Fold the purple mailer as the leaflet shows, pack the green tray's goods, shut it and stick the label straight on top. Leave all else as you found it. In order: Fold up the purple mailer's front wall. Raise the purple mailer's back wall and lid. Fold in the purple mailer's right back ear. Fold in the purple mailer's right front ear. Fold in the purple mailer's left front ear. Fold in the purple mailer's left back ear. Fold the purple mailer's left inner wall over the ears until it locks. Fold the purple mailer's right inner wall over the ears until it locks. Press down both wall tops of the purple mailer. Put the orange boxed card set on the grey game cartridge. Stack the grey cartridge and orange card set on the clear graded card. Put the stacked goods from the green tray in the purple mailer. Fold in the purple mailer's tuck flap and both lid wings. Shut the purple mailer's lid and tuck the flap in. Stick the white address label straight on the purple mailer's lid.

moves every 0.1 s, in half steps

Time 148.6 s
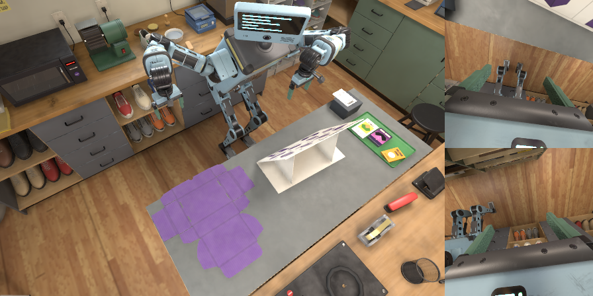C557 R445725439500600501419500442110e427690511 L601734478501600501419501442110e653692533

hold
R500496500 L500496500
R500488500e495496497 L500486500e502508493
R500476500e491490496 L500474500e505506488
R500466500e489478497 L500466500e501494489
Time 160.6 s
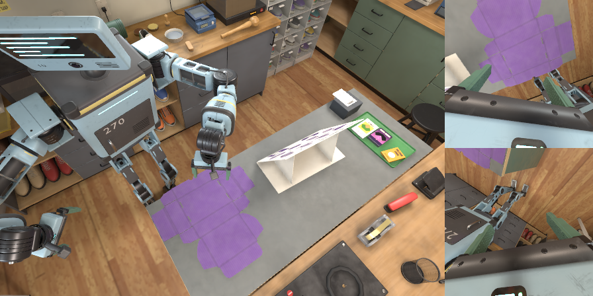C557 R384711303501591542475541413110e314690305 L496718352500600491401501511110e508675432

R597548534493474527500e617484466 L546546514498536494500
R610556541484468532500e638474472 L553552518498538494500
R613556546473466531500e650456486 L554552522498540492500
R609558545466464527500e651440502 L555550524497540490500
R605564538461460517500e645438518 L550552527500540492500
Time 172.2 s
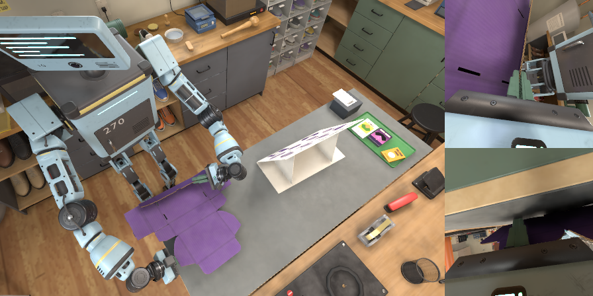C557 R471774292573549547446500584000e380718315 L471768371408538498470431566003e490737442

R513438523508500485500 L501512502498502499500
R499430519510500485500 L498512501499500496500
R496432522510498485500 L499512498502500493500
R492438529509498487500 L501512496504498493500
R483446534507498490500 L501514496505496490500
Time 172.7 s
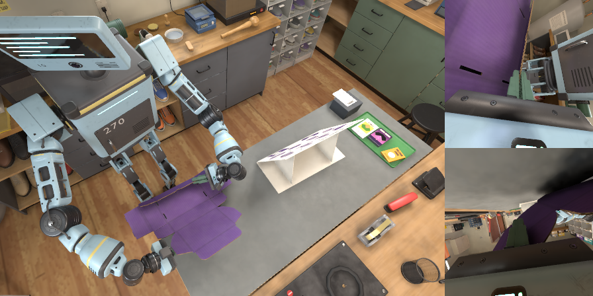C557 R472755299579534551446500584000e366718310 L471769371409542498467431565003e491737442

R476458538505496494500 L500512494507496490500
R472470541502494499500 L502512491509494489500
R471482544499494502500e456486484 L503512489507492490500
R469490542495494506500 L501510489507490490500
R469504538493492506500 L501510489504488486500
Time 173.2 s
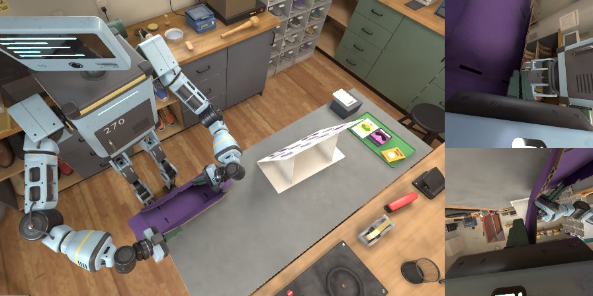C557 R465748309577535554442500582000e353715305 L471770369413549498460431560003e491737442

R472514533494490508500 L501510489497488484500
R477524529495492510500 L500508492488488481500
R480526525494492508500 L498504494478488475500
R482530524494492508500 L496502499470490467500
R484532523494494508500 L494502500462490463500
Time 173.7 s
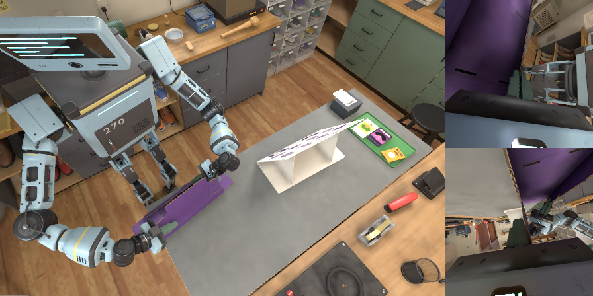C557 R458754317569543557436501577000e349714305 L470769369426565482442453566003e493739452

R489530520495496506500 L494504500459490460500
R492534517497496505500 L492506500459490458500
R494542516498496507500 L492508500456490457500
R497536511499496504500 L492510502458492456500
R500534508 L492514502458494456500
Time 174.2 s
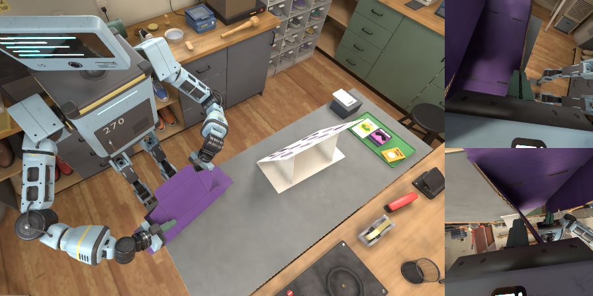C557 R456761321566546559433501574000e348717306 L467767372453574453431502572003e493742471

R504532505499498502500 L490518503458494456500
R505528503 L490520503460496455500
R502526501 L490522503461496459500
R501524502499500504500 L493524504464498461500
R501526504 L492524502467498464500
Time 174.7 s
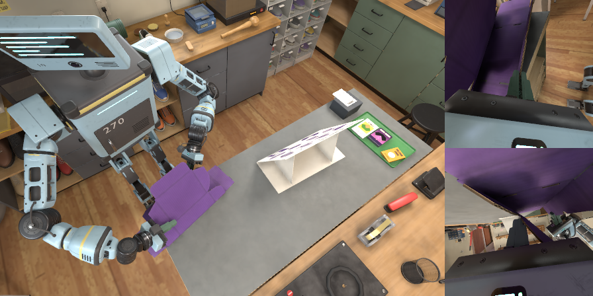C557 R455765322565546560432501573000e349719307 L464769375480564426439551560003e486746489

L498520499479498479500
R504518499 L502514493
R511510486 L507508490507500508500
R517506472496500501510e520490498 L511504486515500516500
R519508457492500500507 L512504484521500521500
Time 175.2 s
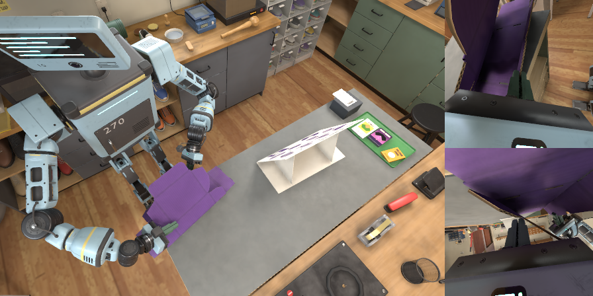C557 R457766319565546560432501573009e351719307 L464769374478565427439549562003e485746490

R516506447487498498509 L509502489524498524500
R512516434480496495500 L507502494524498526500
R511514438480496495500 L508502493524498524500
R504518443492506507500 L507504494523498521500
R496522451507516519500 L504506493521498515500
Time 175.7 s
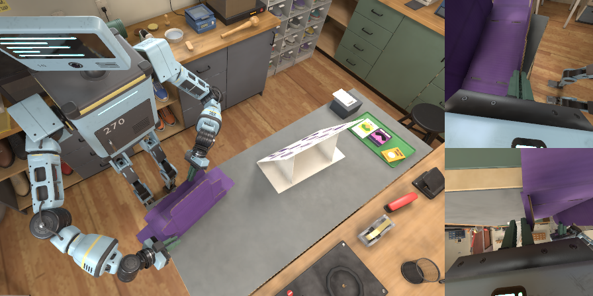C557 R459770303565553555432507573011e359717307 L466767371464573442431522569003e491743479

R492526459515520525500 L502508493522496510500
R487524464518522526512 L502510493521498507500
R485512492513512515500 L501512496513498502500
R486498523509498502529
R490490538508488491500
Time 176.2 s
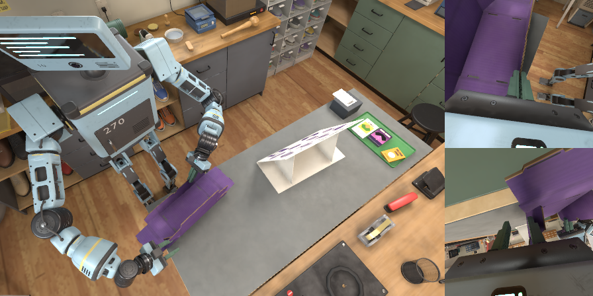C557 R456772302563554556439489578042e360717308 L467767370460576449430511570003e492742473

R499486540511484486515
R512488542513482486500 L500512500504498499500
R524488545514486485490
R532490545513492488500e529512514
R533494541510496491481e524510512
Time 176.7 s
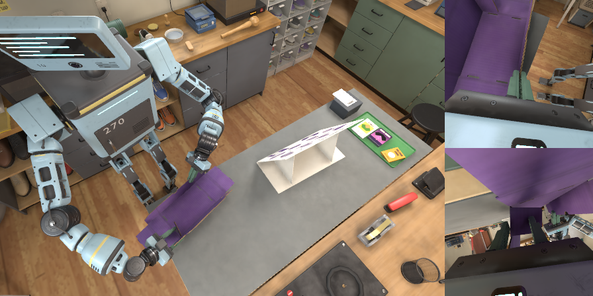C557 R460769312562540568430490570041e364721311 L467767370461577449429510570003e492742473

R529496527e522506510
R521502517504500499473e517504508
R514500504e509500504
R504504507500500500500e503502503
Re501502502
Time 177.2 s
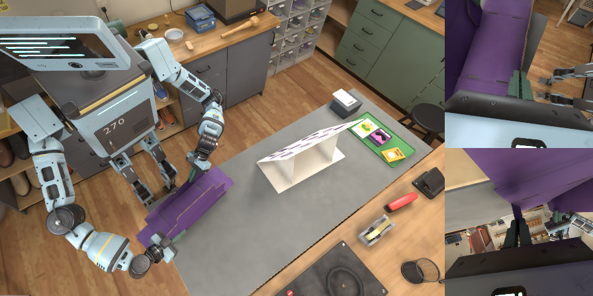C557 R464769314562537569429490570006e368722312 L467767370460577450430510570003e493742473

hold
hold
hold
hold
R501502504501502502519
R498502501501502502537
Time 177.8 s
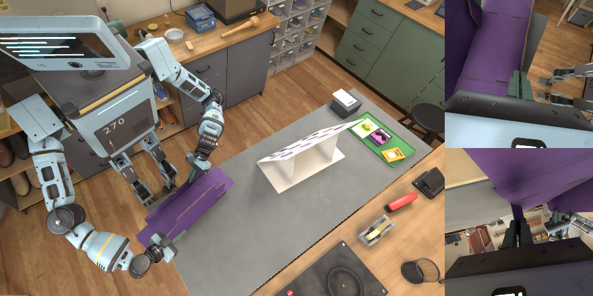C557 R464769315562537569429490569017e368722312 L467767370461577449429510570003e493742473

R480502489
R459500474497500503504
R435496469490500507500
R420490475484500511478
R406486498482500503500
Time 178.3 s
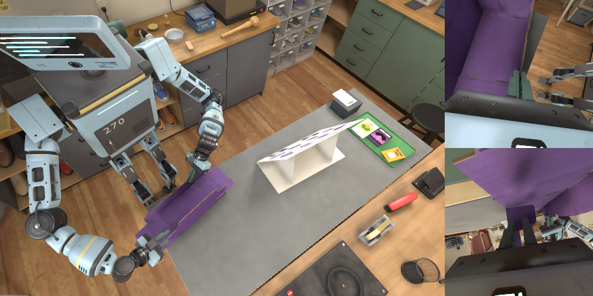C557 R449767310560546565429492570017e354719308 L467767370461577450430510570003e493742473

R402484522483498492491e372472481
R399482533484500488500e371468492
R403484539484500488495
R408488543486498489500
R417504551491498492500
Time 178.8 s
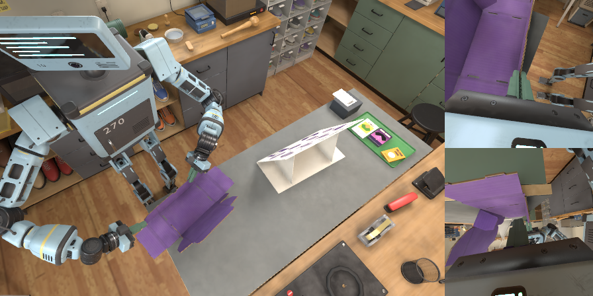C557 R425763320564550559429508570000e321711307 L467767370461577450429510570003e493742473

R439518555
R464528556
R505538544
R537540529500500500520
R546524509
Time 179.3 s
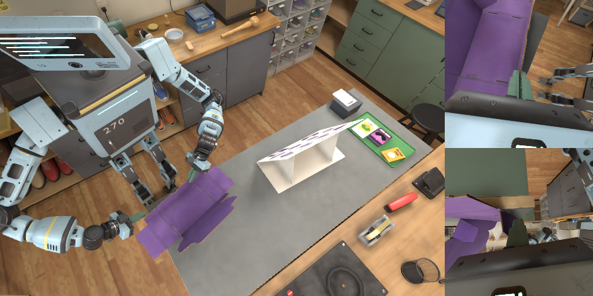C557 R421772333565550558429511570000e315713310 L467767370461577450429510570003e493742473

R538506495500500500540
R533498492
R535498500500500500540e533504492
R543498511500500500540
R548498522500500500537
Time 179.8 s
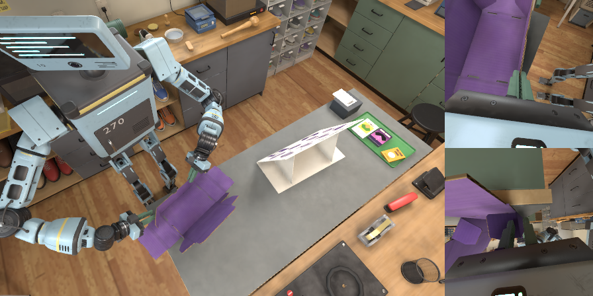C557 R430771332565550558429511570019e324716308 L467767370462577449429510569003e492742473

R547498534
R541498534500500500489
R528500533
R516502527500500500460
hold
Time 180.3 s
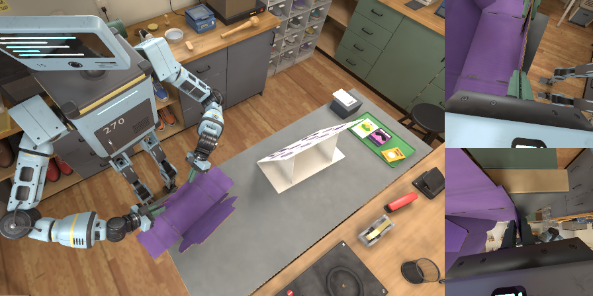C557 R439771341564550558429511570012e332718308 L467767370461577450429510570003e493742473

R501500504
hold
L499510498500500500515
R499504504
R499506502 L502502501
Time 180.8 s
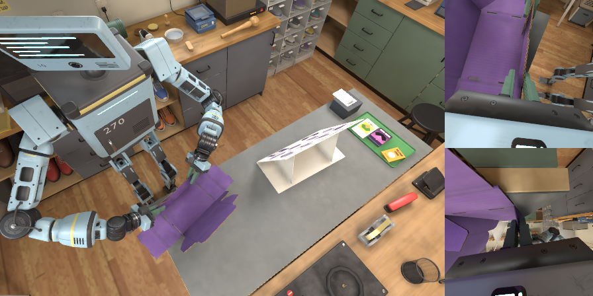C557 R439771341565549558430511570006e332718308 L467768370461577450429510570018e492742473

L514474519497500503500
L527452536496496509500
L526454538509476524500
L518470532526452540500
R499506498 L509482524538438551497
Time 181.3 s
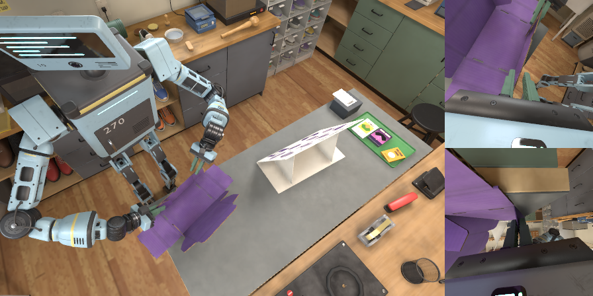C557 R439771341565549558429511570006e332718308 L472759378457574448414485550017e495739481

L504486522543432556500
L504488522546430557500
L506488521546430559500
L506492521546430559500
L506498521544430560497
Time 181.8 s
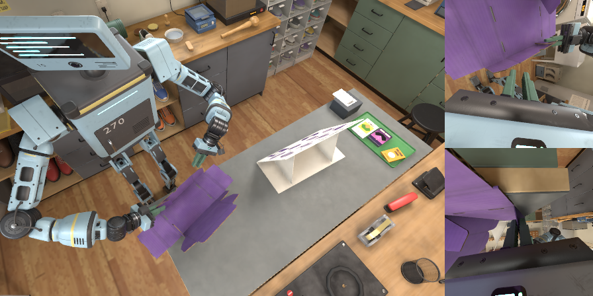C557 R439771341565549558429511570006e332719308 L474756384451572450429434474012e493740484

L506504521545432562500
L504510520546434564500
L503518518544434566500
L503526518542434567500
L504532520543436569500
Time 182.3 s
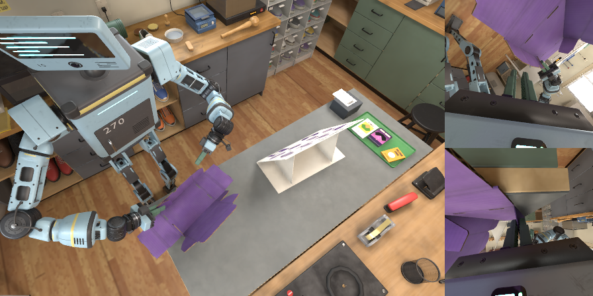C557 R439771341565549558429511570006e332719308 L475760390443561446507437422012e488742492

L505534517541438569497e463520531
L507536508540440565500
L506538498536444560508
L511536480528456546500
L515530464520470532528
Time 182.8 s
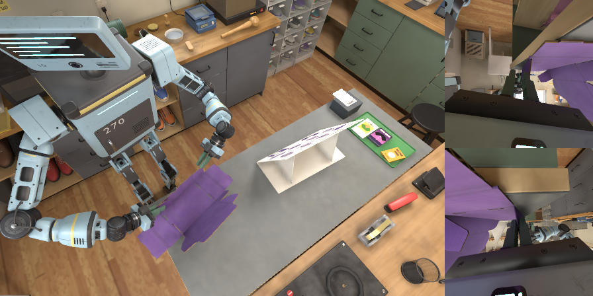C557 R439771341565549558429511570006e332719308 L476769390442551436565481426016e480747496

L513516459509484516500
L507504460504494505521
L493498456
L482498451499500498492
L471500450
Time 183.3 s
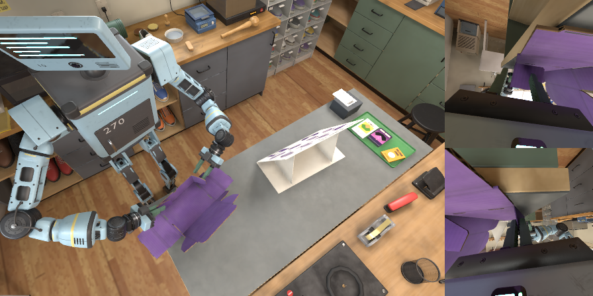C557 R439771341565549558429511570006e332719308 L475771377443549434571489431043e480751486

L466500456500500500477
L468500470
R498506501 L476498482500500500471
L485500490
hold
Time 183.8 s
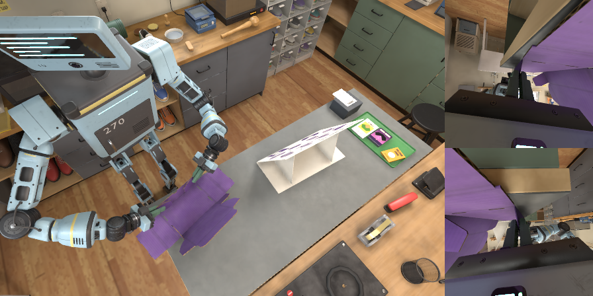C557 R439771340566549557431511571006e331718308 L469771371444550434572490431004e478753481

hold
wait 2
L498498499500502500520
L499498502500502500540
L514498511
L535498521498500501507
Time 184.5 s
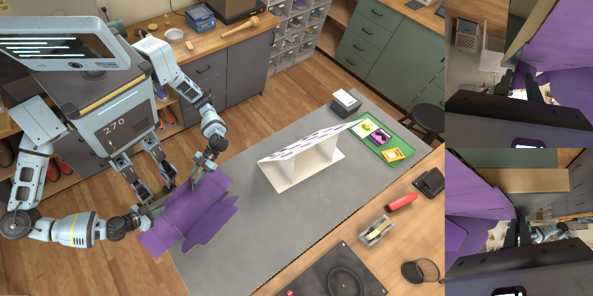C557 R439771341565549558430511570006e332719308 L470770372443550434571490431036e479752481

L558488527497500503500
L572480525500498506488
L589480505506492507500
L597488484513488509491
L601492475517486510500
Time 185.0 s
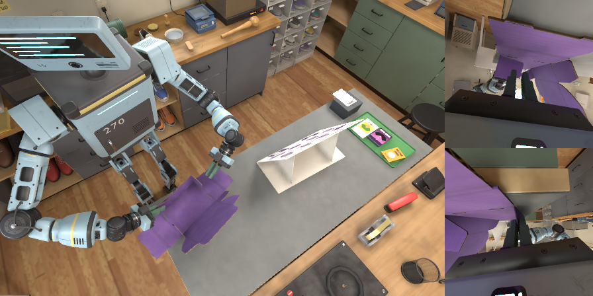C557 R439771341565549558430511570006e332719308 L491766374444549433575496434009e487747479

L602496470519484509491
L599498469519484507500
L596502464518482505500
L584516453518474499500
L567530443519472493500
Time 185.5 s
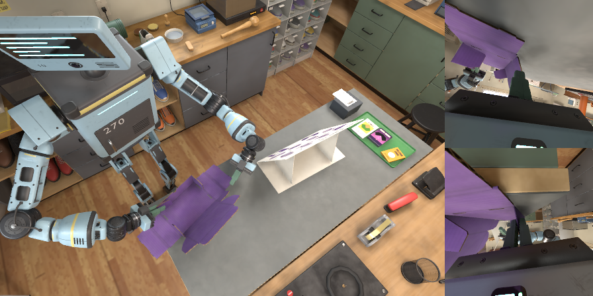C557 R439771341565549558429511570006e332719308 L515766366451557434584510446000e496738462

L540534445512478492500
L512528447507490494500
L479524450499504498500
L457516458492514502510
L449506490491518505500
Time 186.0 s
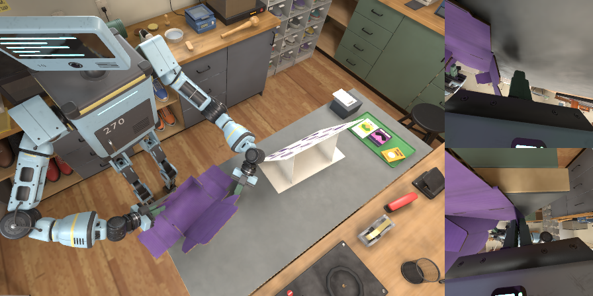C557 R439771341565549558429511570006e332719308 L517774351457562434588510453005e494736448

L453494516491518505520
L461488524491516505500
L462490519490516507520
L462488507488518510500
L461486495486518510513
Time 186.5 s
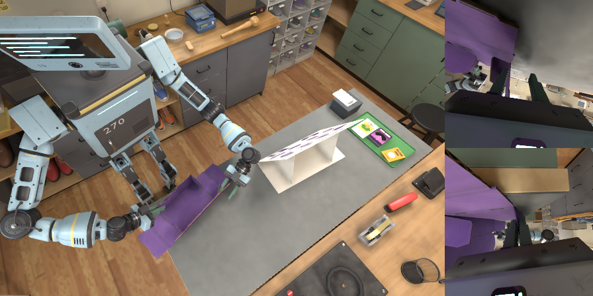C557 R439771341565549558429511570006e332719308 L506772355443552437578510438044e492740452

L459484481485516513500
L459488472486512515489
L459490466487506512500
L465494464490502509479
L477500471
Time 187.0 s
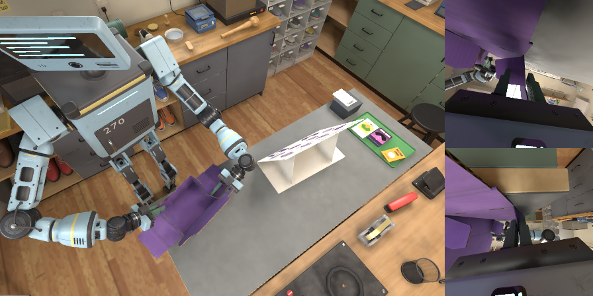C557 R439771341565549558429511570006e332719308 L495768348432538437571510430027e488741445

L489500478
hold
hold
hold
L499502498500498500490
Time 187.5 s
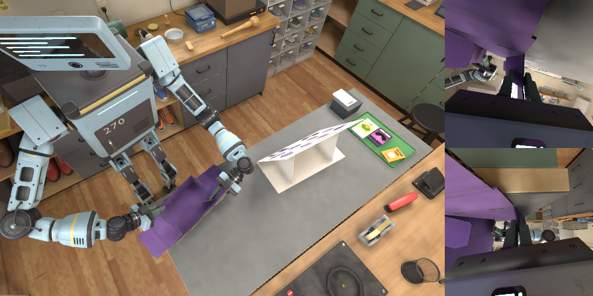C557 R439771341565549558430511570006e332719308 L494768345432537437571510430022e487741443

L499502498500500500490
L500502500500500500493
L500500500500500500494
L500500500500500500492
hold
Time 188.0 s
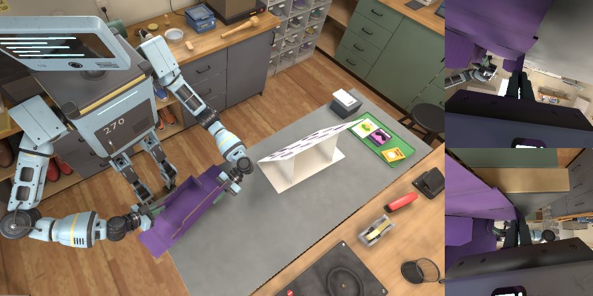C557 R439771341565549558430511570006e332719308 L493768345432537437571511430006e487741443

hold
hold
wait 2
L504500507499496498518
L509500518499494498538
L516502533502494499500
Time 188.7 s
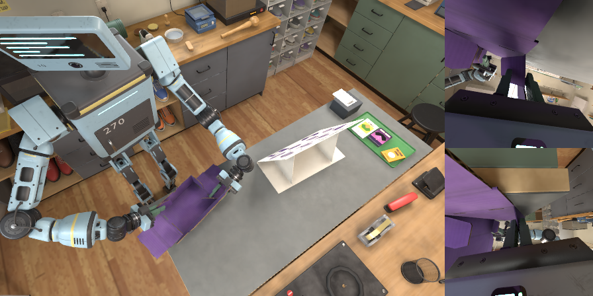C557 R439771341565549558429511570006e332719308 L494768347433537435572510432029e487742446

L522498546501498498500
L525494564504504486485
L525490578502512470477
L518484584482530453500
L512482586463548438488e523486571
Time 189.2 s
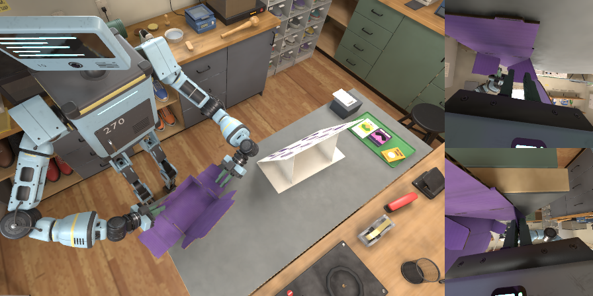C557 R439771341565549558429511570006e332719308 L501765367437550441561485422014e491743461

L510480585453556430500
L512482584450560429495
L518496576454560426500
R499506498500500500500 L527508565457560425494
R497504497507500496500 L535522556460560426500
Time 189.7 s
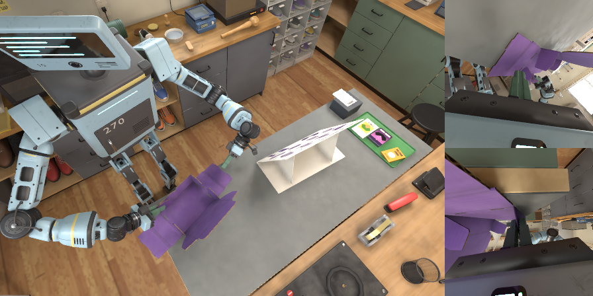C557 R439771341565548559429511570006e332719308 L507764388446566448485432428000e495739479

R494502495516500489500 L538532545465556431500
R494500493520500484500 L524544524478538454500
R493500492518500484500 L502548501490518480500
R494502493 L478532475
R496504495504502499500 L462510455
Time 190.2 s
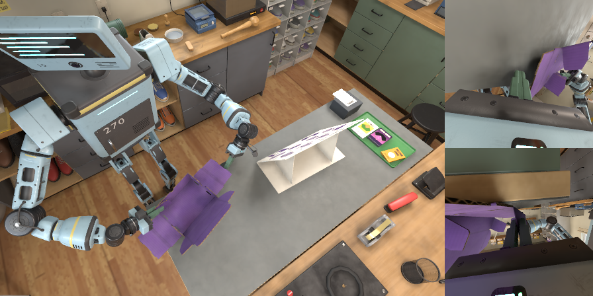C557 R438770340569533564430510571006e329726312 L508773389453573450451431447000e494739483

L458498448
R499504496501500502500 L459494453
R500508500490500509500 L473480470
R509508508483500513500 L483466484500500500500
R508508506480502516500 L488460489503500497500
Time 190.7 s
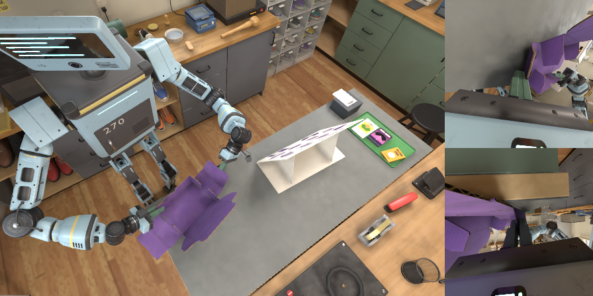C557 R438771340567540562430510570006e330723311 L500769381454573450451432446000e493741477

R506512505480502518500e522462475 L486462487507500496500
R503514503486500515500e520470482 L481464478510500493500
R503514503490500509500e516482489 L476468474513500488500
R503514503492500507500e511492495 L469476465516502485500
Re510498497 L466488462521502486500
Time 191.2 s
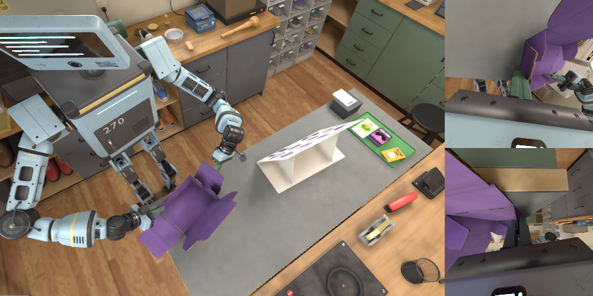C557 R439771341564553556429511570006e333716307 L495758375464584459443445439000e497737470

L461502459523500485500
R503514503499500502500 L469512463517500487500
R501510504502498499500 L496514493501500498500
R498504501505498496518 L523520522487500512500
R494502495506496498500 L536522537478500519500
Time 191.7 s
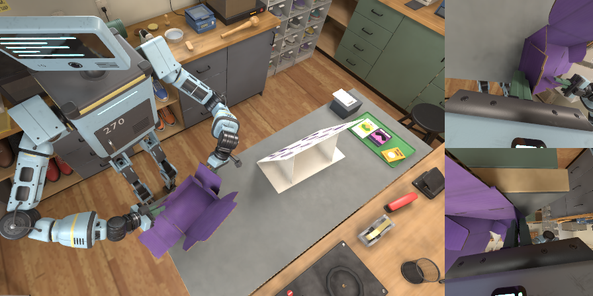C557 R439772341564550558429511569013e332717307 L493763373464585461443447437000e497737464

R490500486502494499537 L536520539478500519500
R483496471500496500500 L535520540482500516500
R477496457500498500497 L533520536485500513500
R476486445499494496500 L521512523490500507500
R479476442491484490508 L507504508497500503500
